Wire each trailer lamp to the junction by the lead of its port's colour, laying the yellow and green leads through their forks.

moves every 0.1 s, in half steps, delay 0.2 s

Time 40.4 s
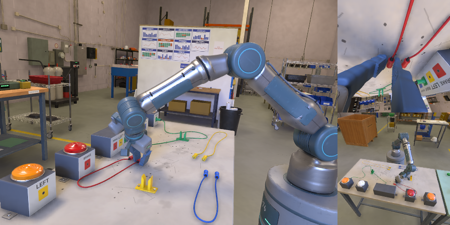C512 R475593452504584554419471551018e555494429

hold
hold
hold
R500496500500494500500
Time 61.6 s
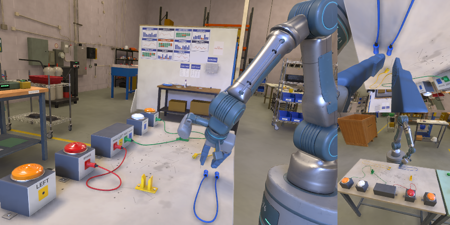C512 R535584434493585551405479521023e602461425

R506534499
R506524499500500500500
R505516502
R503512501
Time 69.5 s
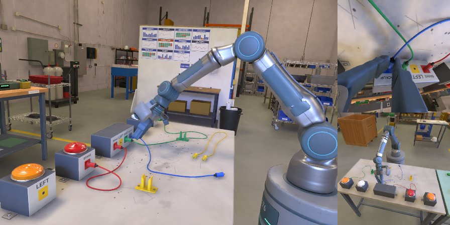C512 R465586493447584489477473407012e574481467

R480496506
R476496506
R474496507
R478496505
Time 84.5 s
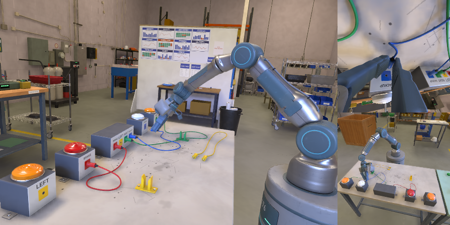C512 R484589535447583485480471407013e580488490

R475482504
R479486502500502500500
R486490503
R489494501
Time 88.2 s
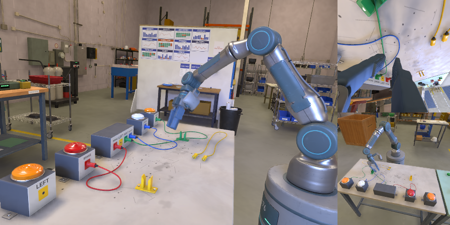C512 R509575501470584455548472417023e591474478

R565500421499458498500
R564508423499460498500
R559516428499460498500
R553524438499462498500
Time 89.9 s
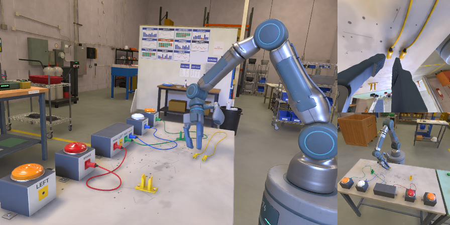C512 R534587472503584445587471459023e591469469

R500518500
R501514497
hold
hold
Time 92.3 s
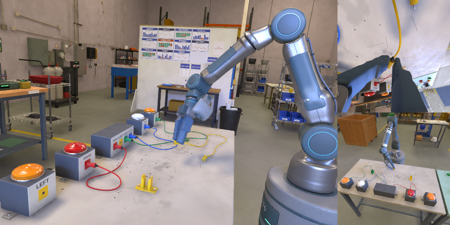C512 R511575455471584454547471417012e598463455

R416498524501540502500
R413498532501540502500
R414500539501540502500
R417506539501540502500
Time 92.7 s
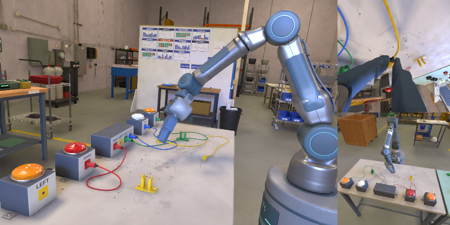C512 R493575457460584464522470407012e592465455

R420516537501540502500
R427526534501538502500
R440542527501532502500
R457550521504526503500
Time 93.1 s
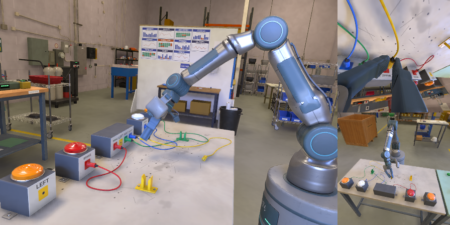C512 R476577464451584477494470405012e583470456

R473546514
R486532507501506502500
R495516503
hold
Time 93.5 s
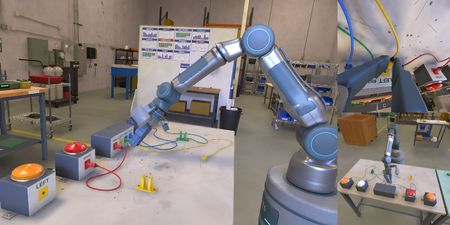C512 R465586469447584487477471407012e575477456

hold
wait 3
R503500501
hold
hold
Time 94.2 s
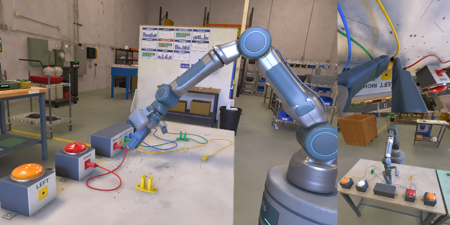C512 R464588469447584487477470407012e573478457

hold
R492490502
R480484506
R476484506
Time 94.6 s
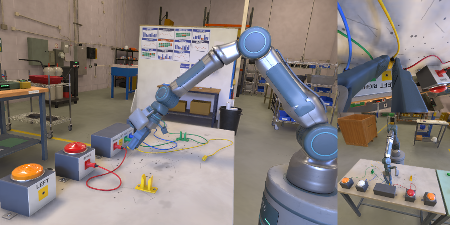C512 R464588469447584487477470407012e573478457

R480490504
R486492503
R490494503
R490496503
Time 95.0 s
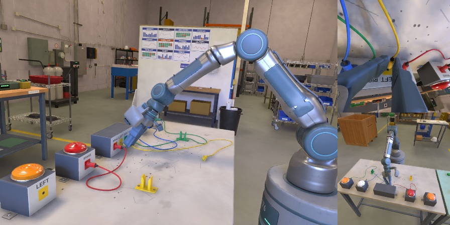C512 R459586471447584487477470407012e571480458

R488498502
R484498504
R476498506
R474498507
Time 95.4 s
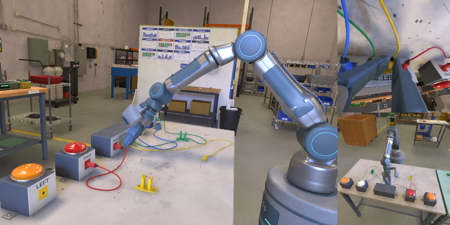C512 R458586471447584487476470407012e570481458

R474498507
R474498507
R476498506
R488498502
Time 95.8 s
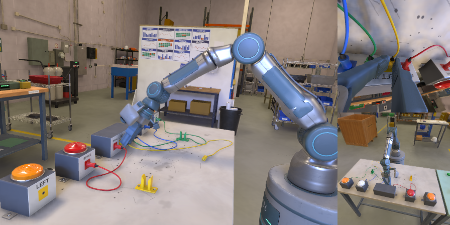C512 R456586472449585486476470407012e567483459

R501498497
R504498498
hold
hold
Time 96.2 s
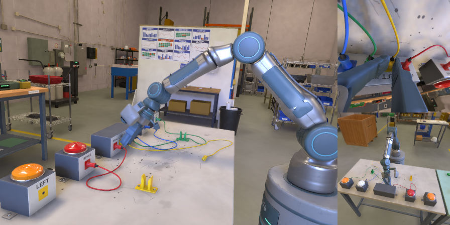C512 R456586472447584487477470407012e568482459

R501498497500500500511
hold
hold
R503496496
R512488496501496502500
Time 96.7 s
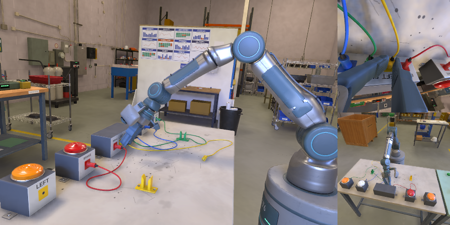C512 R456586472447584487477471407022e569482458

R521480493501490502500
R537470494500480500500
R550464492500474500500
R565462491500468500500
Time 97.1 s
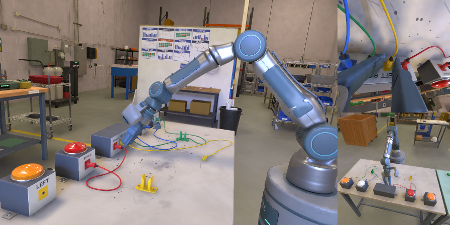C512 R458584471447583485480471406023e570480458

R575464488499464498500
R580472489499462498500
R584482492499462498500
R587490493499462498500
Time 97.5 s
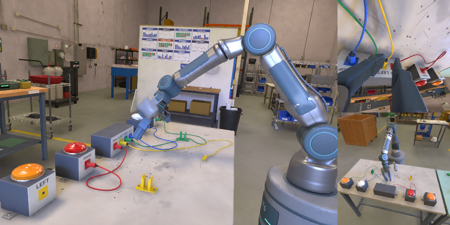C512 R470577470451584474501471404023e579474459

R589494494499462498500
R591498493500460500500
R592498494500460500500
R592498494501462497500
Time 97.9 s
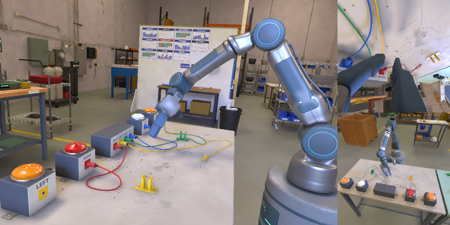C512 R488575469460584462526471408023e587469461

R592498494501462497500
R592500494501462497500
R593500496501462497500
R593500496501462497500
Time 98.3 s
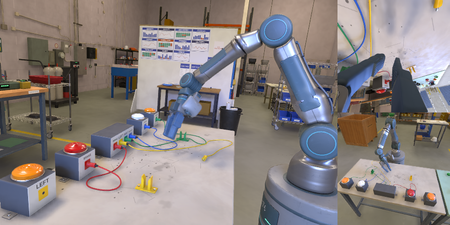C512 R507575468472584453551472419023e594466462

R590502495499460498500
R588512495499460498500
R584518496501462497500
R573524498501466497500
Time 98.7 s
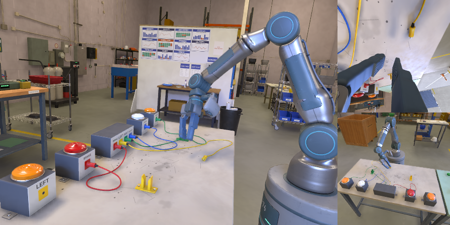C512 R525575468485584447571472435023e599464462

R562528497501470497500
R542526498501478497500
R526518498502486499500
R513508500502492499500
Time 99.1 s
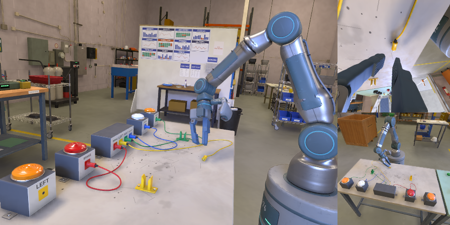C512 R540580467499584445584471455023e600464463

hold
hold
hold
R503508496
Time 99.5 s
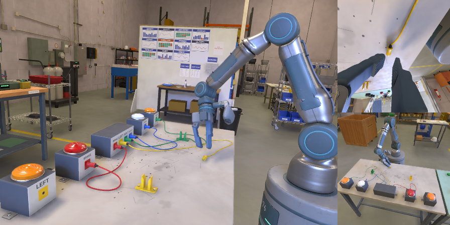C512 R544583468503584446587471460023e599464464

R504522498
R504534498500498500500
R504538498500498500495
R502532499
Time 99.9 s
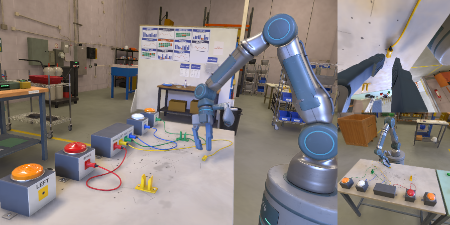C512 R544586468504584446587471460023e598465465

R502524499
R500518500
R501514497
hold
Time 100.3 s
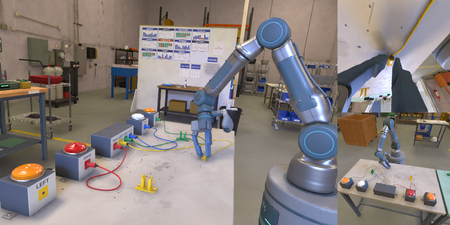C512 R544593468504584446587471461018e594468468

R503504496500500500483
hold
hold
hold
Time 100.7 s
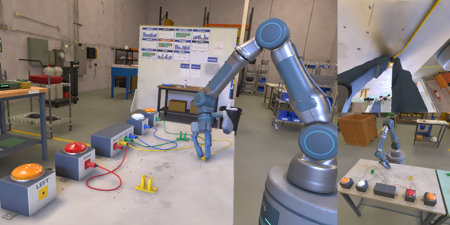C512 R544594468504584446587471461012e593468468

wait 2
R497488495499500503500
R493472490497500504500
R486448482495500507500
R477430474493500508500
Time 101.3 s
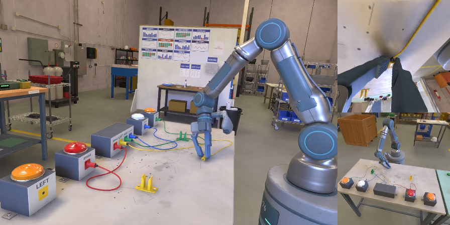C512 R543594468504584446587471461012e593468468

R462424457490500512500
R445430443487498514500
R429452429485498515500
R422476421487498514500
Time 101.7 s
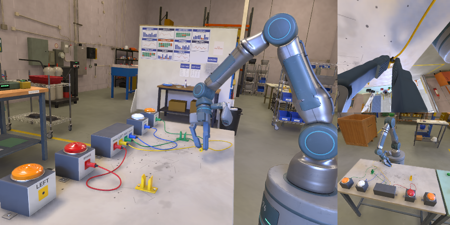C512 R538581462499582442589474462012e598464463

R418492417488500515500
R419496416488500515500
R419496416487500514500
R419498416487498514500
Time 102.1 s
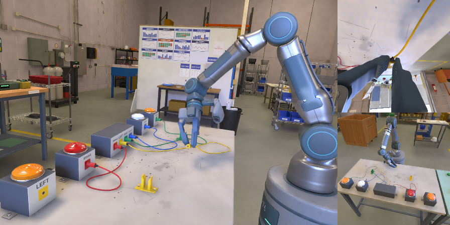C512 R522575446493576435592480466012e594465458

R419500416487498514500
R422502412487498514500
R424504411487498514500
R429506413487498514500
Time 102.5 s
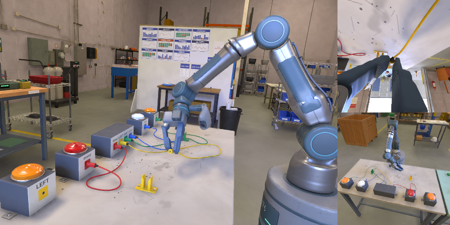C512 R506574429488569428594485470012e584470455

R444512419489500510500
R460516428493500508500
R477514447
R489510467
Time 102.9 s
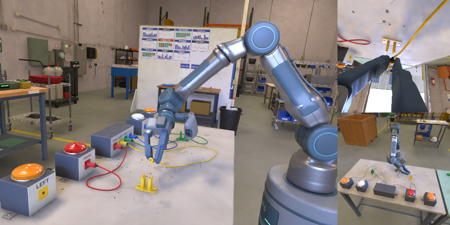C512 R491576410484561423596490473012e574476449

R497504486
R500500496
hold
hold
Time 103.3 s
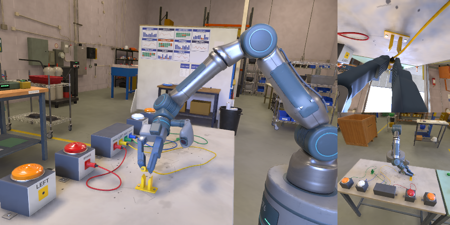C512 R488578402483560422596492473012e571478446

hold
hold
hold
R503498501
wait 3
R495504494
R485512485
R486520473
